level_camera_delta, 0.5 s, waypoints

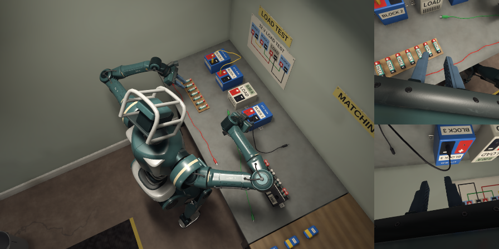R 218 1245 716, 57 69 44, -63 1 78, 29. L -131 1248 986, 66 74 -12, -18 0 -98, 30. Base. Camera 1471, -8 87 49, 100 9 0

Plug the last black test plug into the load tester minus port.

R542525490535551527504 L500500500 B500500500
